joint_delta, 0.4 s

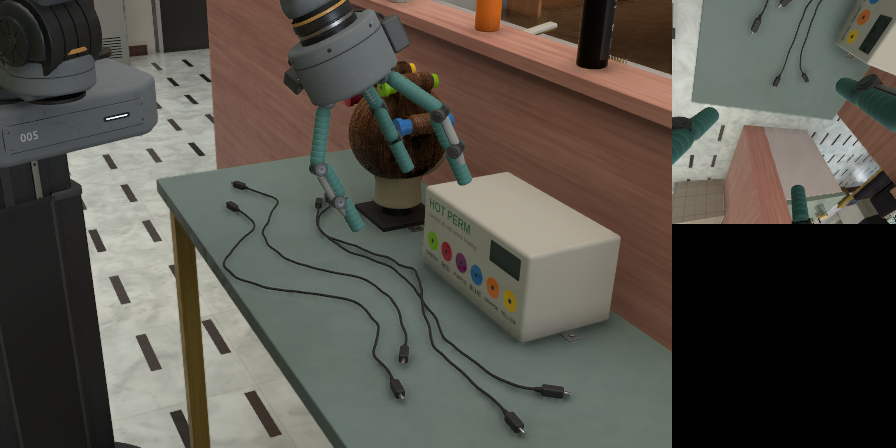R joints 2 -19 25 102 15 35 -56, 655 198 295, 32 32 -89, -72 70 -1, 128. Torso joints 811. Base. Camera 1252 -440 659, -68 60 -42, 66 75 0

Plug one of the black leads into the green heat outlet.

R456488566494768325815500 B500500500
